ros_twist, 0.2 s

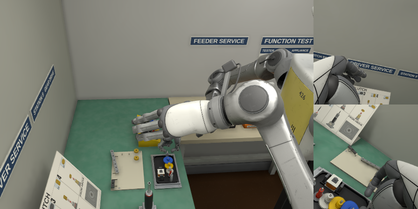R 532 -147 889, 7 5 -100, 99 13 8, 10, tips 17 32 122, 18 69 123, 7 47 79, -11 43 70. L 586 265 1394, 34 -66 -67, -90 -43 -3, 104, tips 9 10 133, 25 -112 135, 7 -113 135, -11 -113 131. Camera 600 762 1776, 0 -83 -56, -100 -2 4

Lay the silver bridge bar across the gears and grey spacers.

right_twist: {linear: {x: -0.001, y: 0.002, z: 0.008}, angular: {x: 0.00, y: 0.00, z: 0.00}}
right_gripper: {position: 0.011}
right_thumb: {thumb_x: 0.000, thumb_y: 0.000, thumb_z: 0.000}
right_index: {index_x: 0.000, index_y: 0.000, index_z: 0.000}
right_middle: {middle_x: -0.005, middle_y: -0.001, middle_z: 0.005}
right_ring: {ring_x: 0.000, ring_y: 0.000, ring_z: 0.000}
left_twist: {linear: {x: 0.000, y: 0.000, z: 0.000}, angular: {x: 0.00, y: 0.00, z: 0.00}}
left_gripper: {position: 0.104}
left_thumb: {thumb_x: 0.000, thumb_y: 0.000, thumb_z: 0.000}
left_index: {index_x: 0.000, index_y: 0.000, index_z: 0.000}
left_middle: {middle_x: 0.000, middle_y: 0.000, middle_z: 0.000}
left_ring: {ring_x: 0.000, ring_y: 0.000, ring_z: 0.000}
